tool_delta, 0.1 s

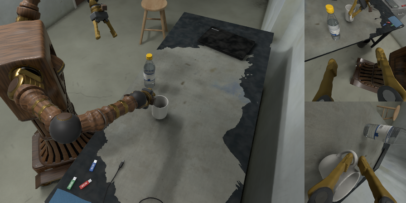R -3 810 689, 25 71 66, 31 -71 64, 14. L -238 666 990, 34 67 -66, -61 -37 -70, 100. Camera 914, 0 77 63, 100 0 0

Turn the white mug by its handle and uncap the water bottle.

R524491491501518482486 L500500500500500500500
